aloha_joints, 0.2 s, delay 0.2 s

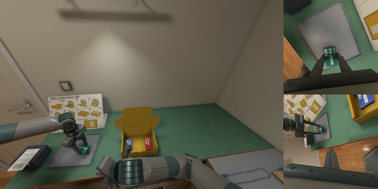R joints 40 6 -78 133 -156 86 -57, 349 205 121, 25 68 -69, -25 -65 -72, 0. L joints 81 65 -102 114 -102 74 -54, 508 386 50, 0 0 -100, 97 -26 0, 50. Torso joints 795. Base. Camera 145 1 684, 86 -2 -52, -2 -100 0
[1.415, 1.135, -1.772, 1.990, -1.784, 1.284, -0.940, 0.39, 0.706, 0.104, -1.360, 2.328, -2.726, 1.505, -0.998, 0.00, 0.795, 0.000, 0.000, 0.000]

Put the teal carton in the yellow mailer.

[1.442, 1.143, -1.754, 2.004, -1.754, 1.321, -0.945, 0.31, 0.706, 0.104, -1.359, 2.328, -2.725, 1.505, -0.998, 0.00, 0.795, 0.000, 0.000, 0.000]
